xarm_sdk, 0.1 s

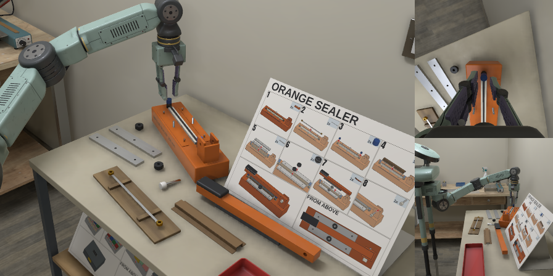R 827 -1 951, 0 0 -100, 92 -39 0, 25. Base. Camera -86 -970 1630, 63 56 -53, 68 -73 3
arm.set_servo_cartesian([827.2, -1.1, 951.4, 180.0, 0.1, 67.0])
arm.set_gripper_position(177)
base.move(0.0, 0.0, 0.0)

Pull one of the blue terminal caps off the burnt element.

arm.set_servo_cartesian([827.2, -1.1, 936.4, 180.0, 0.1, 67.0])
base.move(-0.2, 0.0, 0.0)
